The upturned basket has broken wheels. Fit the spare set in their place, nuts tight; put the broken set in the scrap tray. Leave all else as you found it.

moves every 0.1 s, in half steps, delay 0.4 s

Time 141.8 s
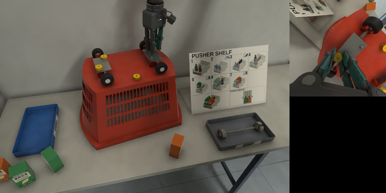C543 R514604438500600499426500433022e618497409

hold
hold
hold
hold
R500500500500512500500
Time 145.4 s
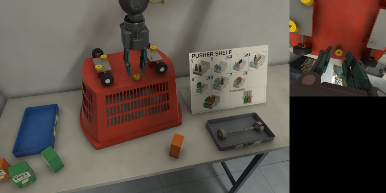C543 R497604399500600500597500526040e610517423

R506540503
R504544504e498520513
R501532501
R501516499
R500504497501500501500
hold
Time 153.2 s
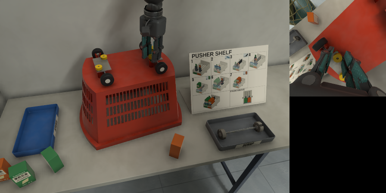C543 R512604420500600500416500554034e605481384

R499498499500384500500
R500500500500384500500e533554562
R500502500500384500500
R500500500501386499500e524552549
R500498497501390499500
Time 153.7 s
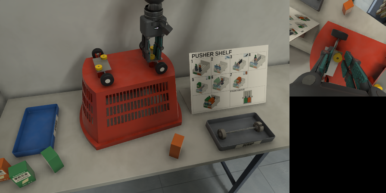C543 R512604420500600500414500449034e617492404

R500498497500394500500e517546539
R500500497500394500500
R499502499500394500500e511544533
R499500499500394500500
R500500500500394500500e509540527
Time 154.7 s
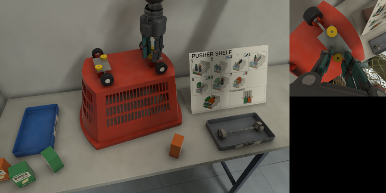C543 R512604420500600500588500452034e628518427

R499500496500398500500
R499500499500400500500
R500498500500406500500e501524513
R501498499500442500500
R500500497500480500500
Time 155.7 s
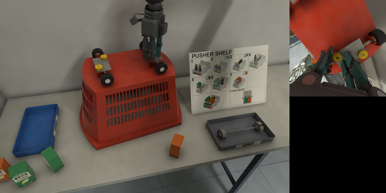C543 R512604420500600500548500588034e630531435

R501498499
R501498499500506500500
R501498499500542500492
R501498499500582500500e497482491
R500498497500600500500
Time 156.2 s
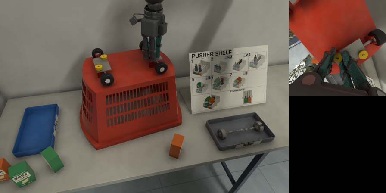C543 R512604420500600500549500587023e629531434

R500498497500602500500e495474486
R500498497500602500500
R500498500500604500500e496472484
R500498500500606500500
R500498500500606500500e495468480
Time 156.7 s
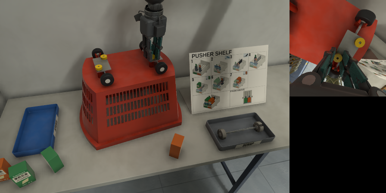C543 R512604420500600500590500543022e629527433

R499498499500606500500
R499498499500606500500e492464477
R499498499500606500500
R500498500500606500500
R500498500499606501504e490460468
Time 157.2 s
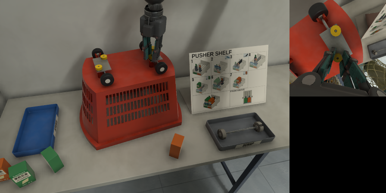C543 R512604420500600500585500447022e628519428

R500498500499608501500e487462468
R500498500500610500500e482456462
R499498499500612500500
R499498499500612500500e476452451
R499498499500612500500
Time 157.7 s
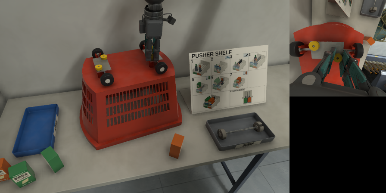C543 R512604420500600500499500400022e625508420

R500500500500614500500e470450441
R500500500500616500500
R499500499500616500500e460450431
R499500499501602499500
R500500500501572499500e471472454
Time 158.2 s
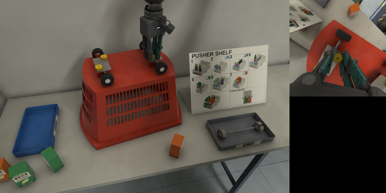C543 R512604420500600500412500453022e619495407

R500500500501546499500
R500500500500538500500
R500500500500538500500
R499500499500538500500
R499500499501530499511e487492480
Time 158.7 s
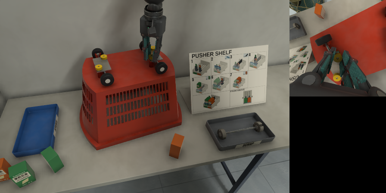C543 R512604420500600500408500539022e610484391

R499500499501516499500
R500498500500504500500
hold
hold
hold
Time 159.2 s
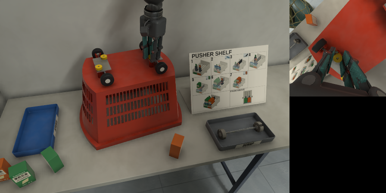C543 R512604420500600500425500567033e605481384

R499500499500476500500
R500500500500430500500
R503500500500396500500e545536570
R501500501500386500500e549544580
R500500500500384500500
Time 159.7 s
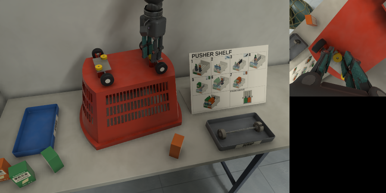C543 R512604420500600500424500565034e605481384

R499500499500384500500e540552569
R500500497501384499500
R500500500501386499500e530554559
R499500499500388500500
R499500499500390500500e524552549
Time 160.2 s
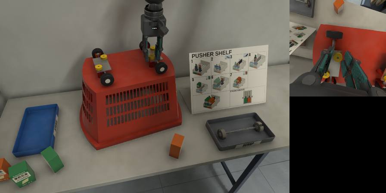C543 R512604420500600500404500471034e616490401

R500500497500390500500
R500500497500392500500e517546539
R500500500501394499500
R500500500501394499500e510542532
R500500497500394500500
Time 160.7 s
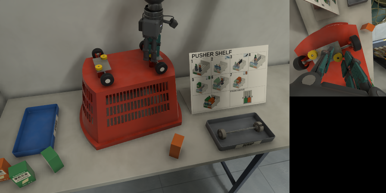C543 R512604420500600500481500402034e624504417

R500500497500394500500e509540527
R499500499500394500500
R500500500500394500500e506536521
R501500499501394499500
R501500499501396499500e502532517
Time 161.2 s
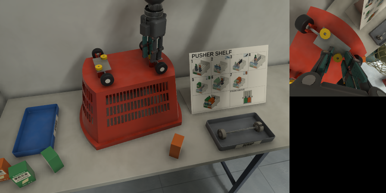C543 R512604420500600500574500433034e627516426

R500500497500396500500
R499500499500398500500
R499500499500398500500e502528514
R499500499500400500500
R500500500500434500500
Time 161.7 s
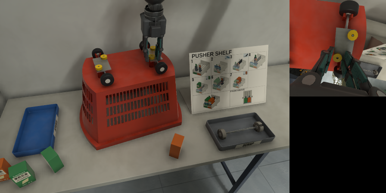C543 R512604420500600500596500527034e629525431

R501498499500476500500
R500498497
hold
R499500499500500500483
hold
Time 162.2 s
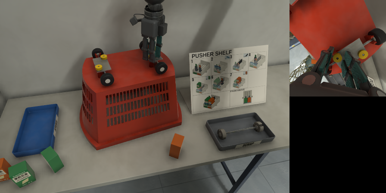C543 R512604421500600500549500587034e630532435

hold
hold
R501498499500502500500
R501498499500534500492e499496499
R501498499500576500500
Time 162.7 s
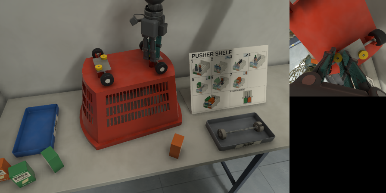C543 R512604420500600500549500587023e630532435

R500498497500598500500e498478489
R499498499500602500500
R499498499500602500504
R500498500500604500500e496472484
R501498499500606500500
R500498500500606500500e495468483
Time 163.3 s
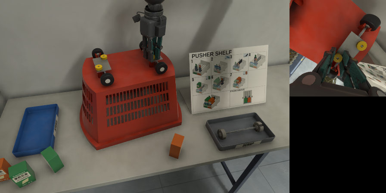C543 R512604420500600500583500555022e630529433

R499498499500606500500
R499498499500606500500e494466479
R499498499500608500500
R500498500500606500500
R500498500500606500500e491460470
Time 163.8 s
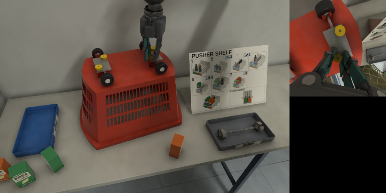C543 R512604420500600500591500459022e628520429

R499498499500608500500
R499498499500608500500e484456463
R499498499500610500500
R499498499500612500500e479450454
R499498499500612500500
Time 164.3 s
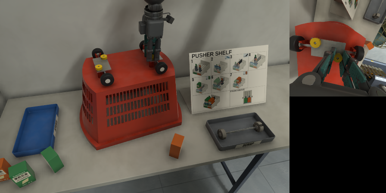C543 R512604420500600500513500401022e626510421

R499498499500612500500e471450445
R499498499500616500500
R499498499500618500500e463450433
R499498499500606500500
R499498499500576500500
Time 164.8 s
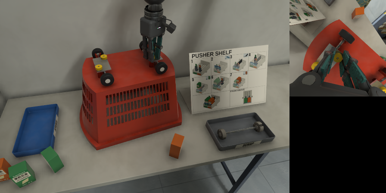C543 R512604420500600500420500440022e620497409

R499498499500550500500e480482467
R500498500501540499500
R500498500501538499500
R499498499500538500500e484488477
R499498499500534500511
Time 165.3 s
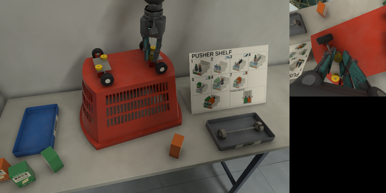C543 R512604420500600499406500534022e611485393

R500498500500518500500
hold
R500500500
R500500500500486500500
R499500499501440499500e528520542
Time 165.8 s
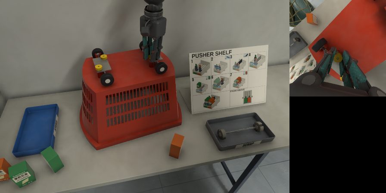C543 R512604420500600500424500565022e606481386

R500500497501400499500
R503502503500386500500e548544575
R501500501500394500500
R499498499500424500500e529534549
R499498496500450500500
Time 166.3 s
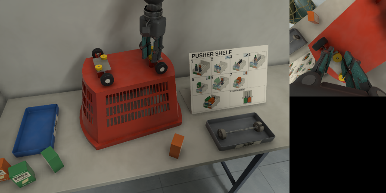C543 R511604420500600500414500550034e608483389

R500500497500460500500
R500500500500462500500
R500500500500462500500e512520522
R500500497500454500500
R501500499500426500500e518536538
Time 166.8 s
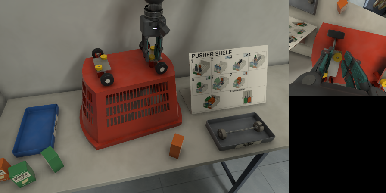C543 R512604420500600500405500470034e618493405

R500498500501400499500
R500500500501390499500e521550549
R499500499500390500500
R500500500500392500500e517548539
R501500499500394500500
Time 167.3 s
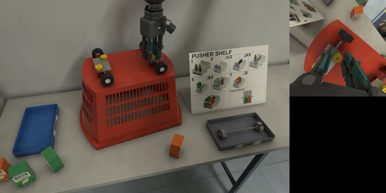C543 R512604420500600500431500428034e621499412

R500500497500394500500e510544532
R499498499501394499500
R500500500501394499500e506538524
R499500499500394500500
R500500497500394500500e506536521
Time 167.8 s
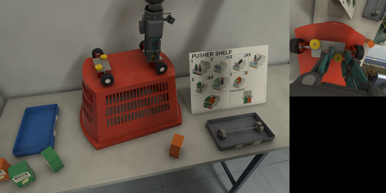C543 R512604420500600500528500404034e626512423

R500500497500396500500
R499500499500400500500e505532517
R500500500500400500500
R500498500500398500500
R501498499501398499500e502526514
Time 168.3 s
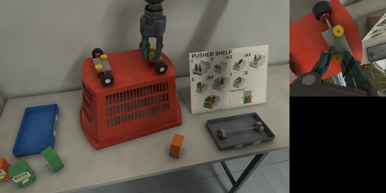C543 R512604420500600500596500473034e629522430

R500500497501398499500
R499502499500422500500
R499500499500464500500
hold
hold
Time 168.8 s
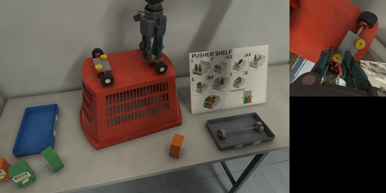C543 R512604420500600500576500565034e629530434

hold
R500500500500500500483
hold
hold
R500498497
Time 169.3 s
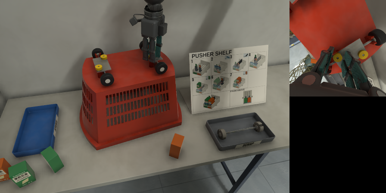C543 R512604420500600500549500587034e629532435

hold
R500498497500500500493
R500498497500524500504e501502501
R500498497500564500500
R500498497500592500500
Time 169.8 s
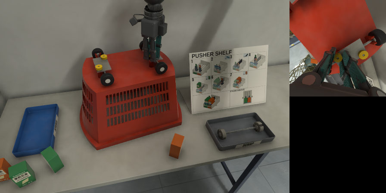C543 R512604420500600500549500587022e629532435

R500498497500600500500e499476487
R500498497500602500500
R499498499499602501500
R499498499500602500500e498474486
R499498499500604500500
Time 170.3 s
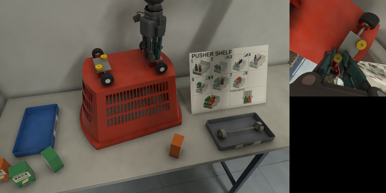C543 R512604420500600500586500552022e629529433

R499498499500606500500
R499498499500606500500e495466480
R499498499500606500500
R499498499500606500500e494464476
R499498499500606500500
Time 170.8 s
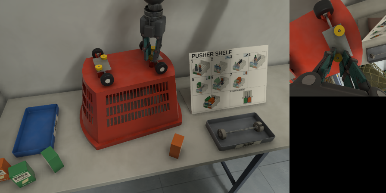C543 R512604420500600500590500457022e628522429

R499498499500606500500e488458470
R499498499500608500500
R499498499500610500500e484454463
R499498499500612500500
R499498499500612500500e478452452
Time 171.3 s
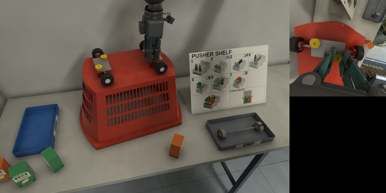C543 R512604420500600500511500401022e626512422

R499498499500612500500
R499498499500614500500e470450441
R499498499500616500500
R499498499500616500500e460450433
R499498499501590499500
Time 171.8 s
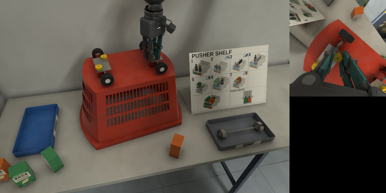C543 R512604420500600500419500442022e621499411

R499498499501558499500e477478464
R499498499500542500500
R500498500500538500500
R499498499500538500500
R499498499500538500512
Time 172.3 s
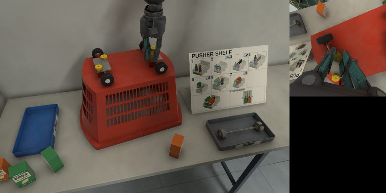C543 R512604420500600500406500534022e612486395

R499498499500524500500
R500500500501508499500
hold
R500500500500500500500
hold
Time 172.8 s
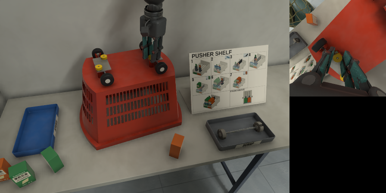C543 R512604420500600500425500566035e607482387

R500498497500496500500
R500498497500462500500e522514529
R500500500500420500500
R503502503500400500500e543540570
R501500501500394500500
R499500499500394500500e537546567
